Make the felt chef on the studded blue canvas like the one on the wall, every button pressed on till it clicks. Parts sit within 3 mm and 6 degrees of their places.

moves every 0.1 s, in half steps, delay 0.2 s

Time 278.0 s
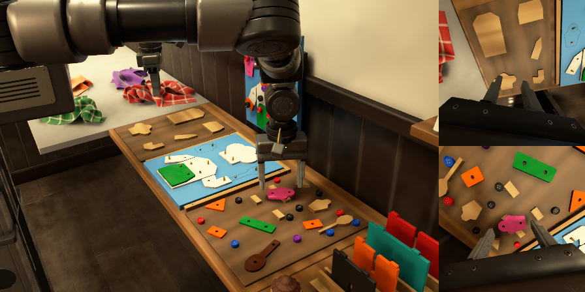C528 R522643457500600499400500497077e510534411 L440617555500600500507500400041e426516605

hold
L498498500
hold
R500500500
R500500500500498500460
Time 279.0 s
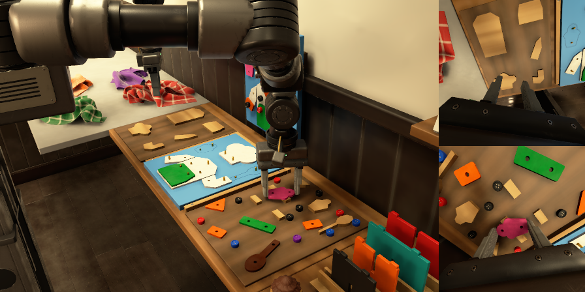C528 R522647457500600499400500497063e510538412 L440617555500600500507500400041e426516605

R490450512500498500500
R475440533500492500500e500452518
R457452557500486500500
R444474577500484500500
R436496590500482500500
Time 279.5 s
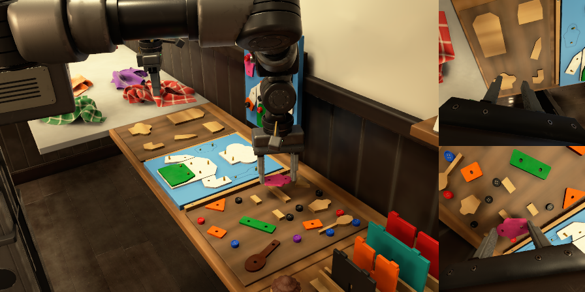C528 R520638461500600500400500493063e510532412 L440617555500600500507500400041e426516605

R434504592500480500500
R432504592500478500500e484506590
R432504590500478500500e478506593
R432502592500480500500e472506595
R432502592500480500500e466508591
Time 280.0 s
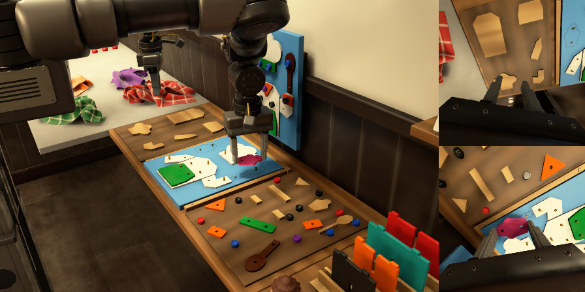C528 R505636480500600499402500479063e507531430 L440617555499600500507500400041e426516605

R432502592502480502500e464508587
R434504590502480502500
R434502590502480500500
R434506586500480500500
R446506573500482500500
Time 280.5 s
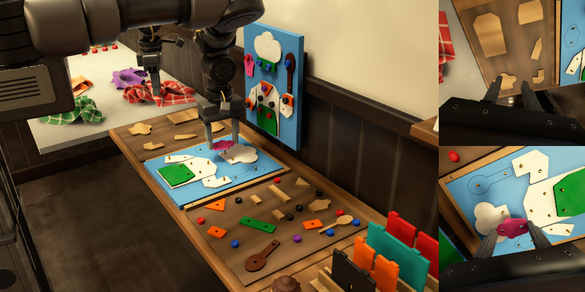C528 R487637504500600500408500461063e499533452 L440617555500600500506500400041e426516605

R459514555500488500500
R477522531500492498500
R490526512
R498522502
hold
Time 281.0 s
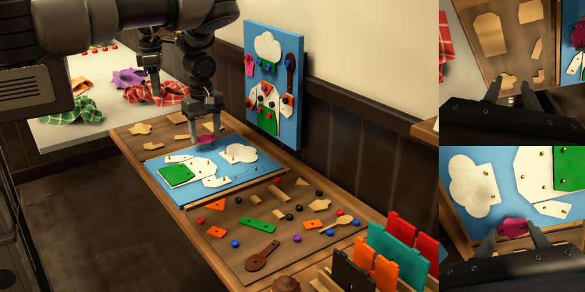C528 R476641518500600499413500450063e488537468 L440617556500600500507500400041e426516605

hold
R500500500
hold
hold
hold
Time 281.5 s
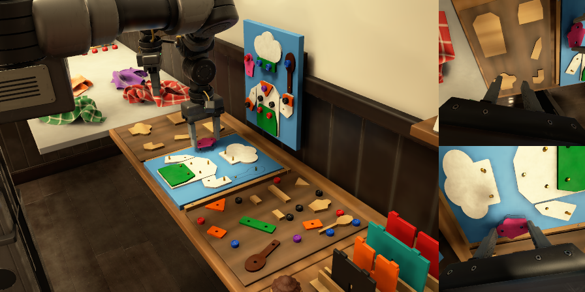C528 R476643518501600499413500450063e487540469 L440617555500600500506500400041e426516605

hold
hold
R500500498
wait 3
R498500498502500502500
R498504498
R498510498
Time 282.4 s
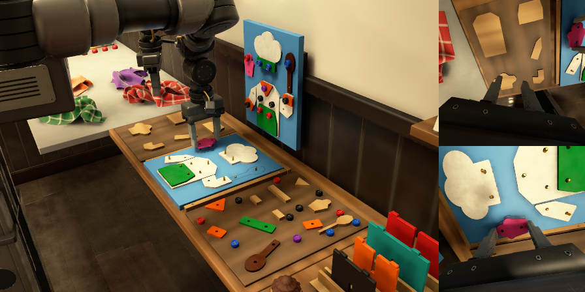C528 R476643518501600499413500450063e487540468 L440617555500600500507500400041e426516605

R498516500
R500518500e498520500
R500516500e500524496
hold
R500502498
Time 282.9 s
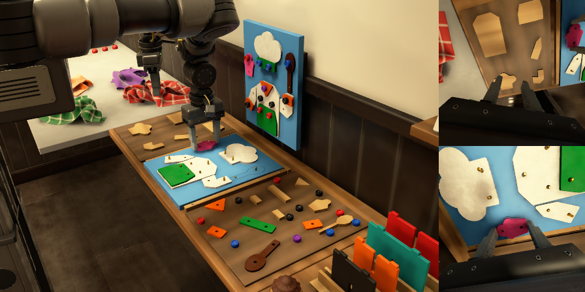C528 R476645518500600500413500450063e488542468 L440617555500600500507500400041e426516605

hold
hold
hold
R500500500500500500510
R500500500500500500508
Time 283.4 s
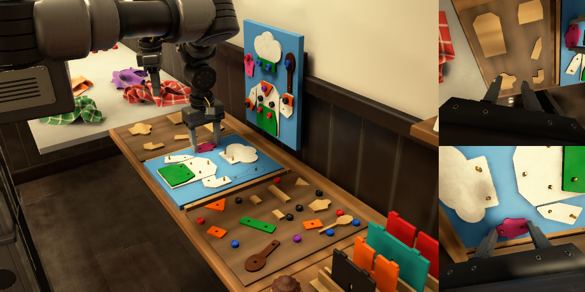C528 R476647518500600500413500450063e488544467 L440617555500600500507500400041e426516605

hold
hold
R500488500
R500466500
R506448484500506500500
